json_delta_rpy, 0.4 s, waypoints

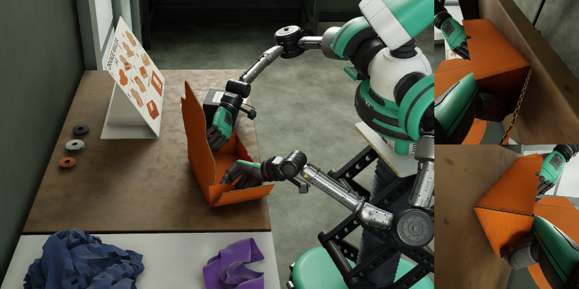R 569 -167 34, 76 -2 -65, 1 100 -3, 4, tips 15 39 123, 20 58 124, 4 58 125, -13 59 121, -27 58 109. L 556 67 29, 79 7 -62, -2 100 9, 0, tips 17 -37 125, 24 -51 126, 4 -51 124, -13 -50 121, -26 -47 108. Base. Camera 919 1228 1011, -23 -80 -56, -96 27 1

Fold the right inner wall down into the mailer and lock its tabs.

{"right": {"position": {"x": 3.9, "y": -0.1, "z": -8.2}, "rotation": {"roll": -3.1, "pitch": -0.5, "yaw": 0.8}, "grip": 0.00, "thumb": {"thumb_x": 3.4, "thumb_y": 24.6, "thumb_z": -11.8}, "index": {"index_x": 0.0, "index_y": -13.3, "index_z": -5.5}, "middle": {"middle_x": 0.6, "middle_y": -8.3, "middle_z": -3.8}, "ring": {"ring_x": 0.8, "ring_y": -4.0, "ring_z": -1.7}, "little": {"little_x": 0.2, "little_y": -0.8, "little_z": -0.2}}, "left": {"position": {"x": 0.2, "y": -0.6, "z": 4.4}, "rotation": {"roll": -0.2, "pitch": -0.6, "yaw": -0.6}, "grip": 0.08, "thumb": {"thumb_x": -0.7, "thumb_y": 4.7, "thumb_z": -0.8}, "index": {"index_x": -1.5, "index_y": -5.8, "index_z": -0.2}, "middle": {"middle_x": 0.0, "middle_y": -5.8, "middle_z": -0.1}, "ring": {"ring_x": 0.0, "ring_y": -6.4, "ring_z": 0.0}, "little": {"little_x": -1.6, "little_y": -6.0, "little_z": -0.1}}, "base": {"forward": 0.0, "left": -0.2, "turn_left": 0.0}}
